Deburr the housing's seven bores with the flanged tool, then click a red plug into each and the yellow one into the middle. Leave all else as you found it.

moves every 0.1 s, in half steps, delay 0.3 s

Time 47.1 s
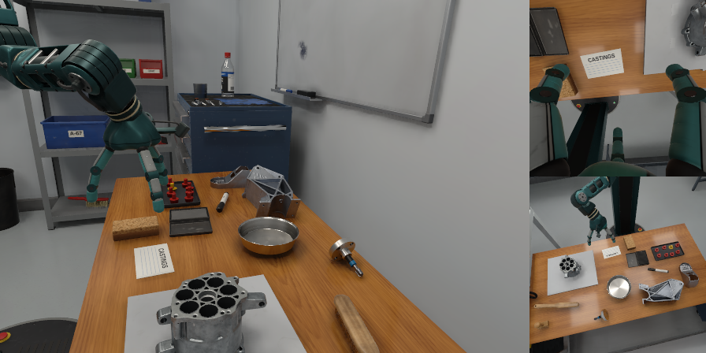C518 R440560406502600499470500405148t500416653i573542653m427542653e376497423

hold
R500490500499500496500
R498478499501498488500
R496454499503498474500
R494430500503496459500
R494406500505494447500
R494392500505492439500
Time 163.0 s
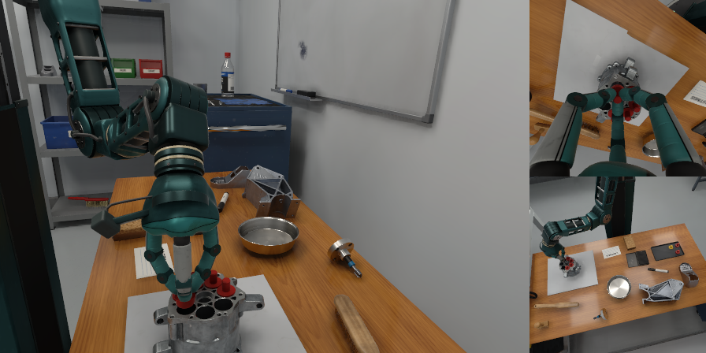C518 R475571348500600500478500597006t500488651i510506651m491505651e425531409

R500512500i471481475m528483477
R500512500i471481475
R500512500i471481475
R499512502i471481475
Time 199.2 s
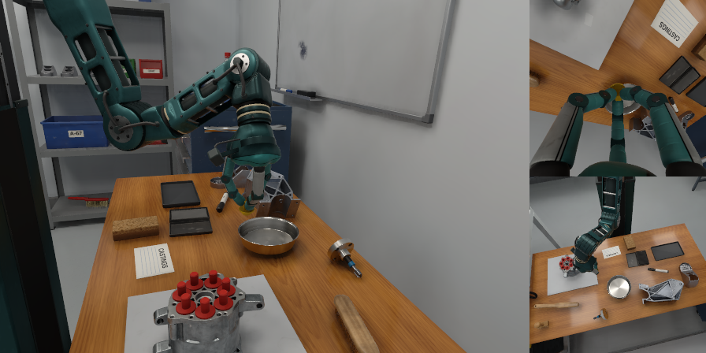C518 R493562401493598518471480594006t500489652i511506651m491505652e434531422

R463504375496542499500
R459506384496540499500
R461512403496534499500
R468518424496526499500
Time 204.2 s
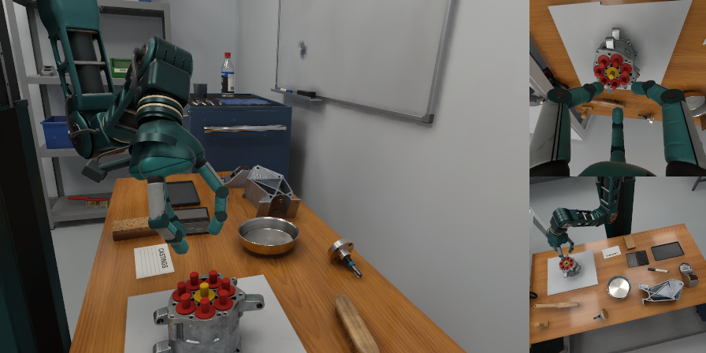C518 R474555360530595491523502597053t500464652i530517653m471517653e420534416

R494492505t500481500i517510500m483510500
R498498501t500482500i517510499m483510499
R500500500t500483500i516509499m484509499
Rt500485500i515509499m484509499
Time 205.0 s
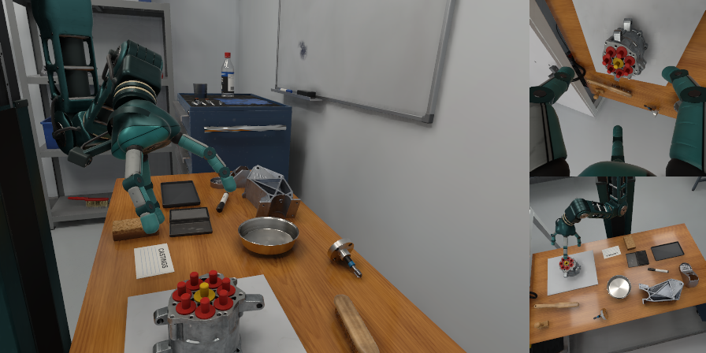C518 R470549364545586476524514596144t500421653i570541652m430540652e404536429

Rt500499500
hold
hold
hold
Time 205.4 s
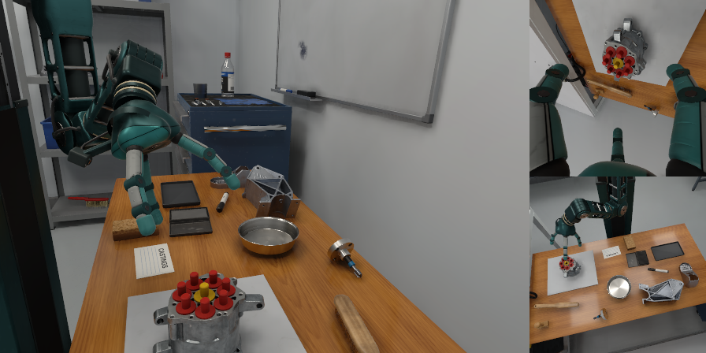C518 R470549364545586476524514596148t500415652i573542652m427542652e404536429

hold
hold
hold
hold
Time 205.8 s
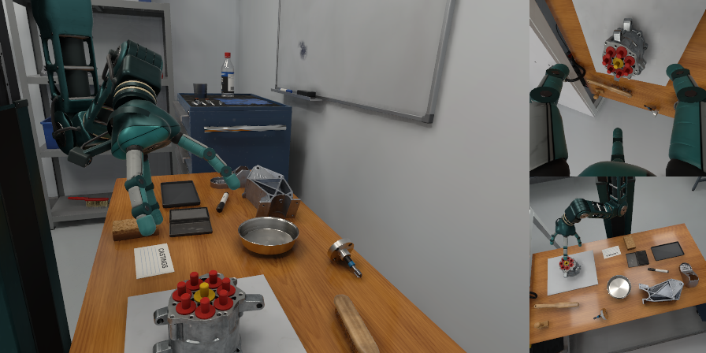C518 R470549364545586476524514596148t500415653i573542652m427542652e404536429

hold
hold
hold
hold
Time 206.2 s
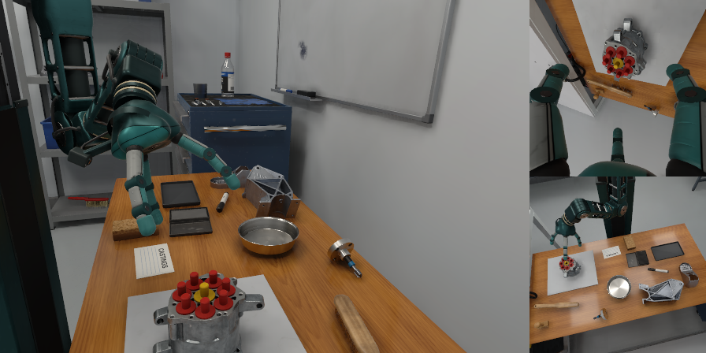C518 R470549364545586476524514596148t500415653i573542652m427542652e404536429

done
